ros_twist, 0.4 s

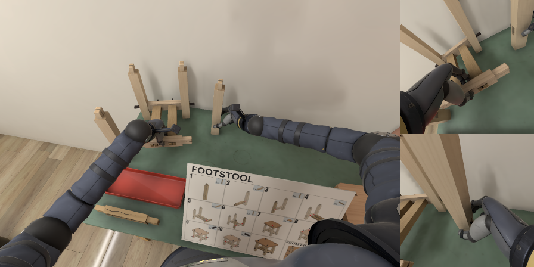R 625 -215 85, 29 64 -71, 91 -41 0, 43, tips 15 17 124, 24 76 126, 6 75 125, -10 40 66, -21 39 60. L 572 27 97, -1 -9 -100, -98 18 0, 18, tips 15 -29 124, 24 -62 125, 6 -62 125, -11 -42 56, -22 -42 51. Base. Head -14 54. Camera 122 -17 717, 58 -14 -80, -24 -97 0

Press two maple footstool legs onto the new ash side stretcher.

right_twist: {linear: {x: 0.000, y: 0.000, z: 0.000}, angular: {x: 0.00, y: 0.00, z: 0.00}}
right_gripper: {position: 0.019}
right_thumb: {thumb_x: 0.000, thumb_y: 0.011, thumb_z: 0.000}
right_index: {index_x: 0.000, index_y: -0.015, index_z: 0.000}
right_middle: {middle_x: 0.000, middle_y: -0.014, middle_z: 0.000}
right_ring: {ring_x: 0.000, ring_y: 0.000, ring_z: 0.000}
right_little: {little_x: 0.000, little_y: 0.000, little_z: 0.000}
left_twist: {linear: {x: 0.000, y: 0.000, z: 0.000}, angular: {x: 0.00, y: 0.00, z: 0.00}}
left_gripper: {position: 0.004}
left_thumb: {thumb_x: 0.000, thumb_y: 0.000, thumb_z: 0.000}
left_index: {index_x: 0.000, index_y: 0.000, index_z: 0.000}
left_middle: {middle_x: 0.000, middle_y: 0.000, middle_z: 0.000}
left_ring: {ring_x: 0.000, ring_y: 0.000, ring_z: 0.000}
left_little: {little_x: 0.000, little_y: 0.000, little_z: 0.000}
cmd_vel: {linear: {x: 0.000, y: 0.000}, angular: {z: 0.000}}
head: {pan: 0.00, tilt: 0.00}
